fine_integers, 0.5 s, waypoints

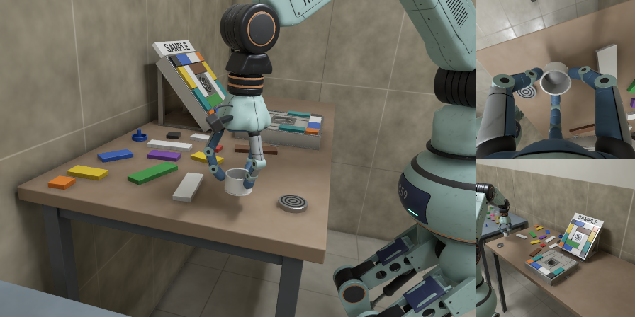R 511 226 71, 0 0 -100, 46 -89 0, 47, tips 0 -31 147, 28 16 146, -27 15 146. Base. Camera 556 819 328, -6 -93 -36, -100 4 6
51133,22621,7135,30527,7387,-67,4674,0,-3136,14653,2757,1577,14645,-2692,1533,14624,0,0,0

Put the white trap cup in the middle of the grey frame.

47306,10937,11144,30522,7393,-99,3179,0,-2795,14552,2165,1256,14473,-2214,1311,14476,-1,-2,0
